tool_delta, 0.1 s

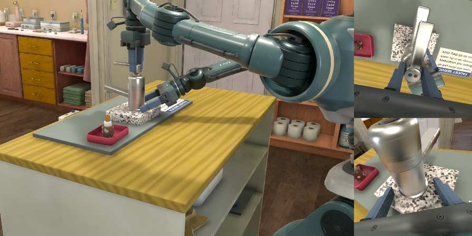R -108 386 1259, -88 43 -17, -19 0 98, 81. L -127 255 1256, 0 100 0, 45 0 90, 32. Base. Camera 442, 1 32 95, 100 -3 0

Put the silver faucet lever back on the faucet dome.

R488498505501497499500 L501500506500499500468 B500500500
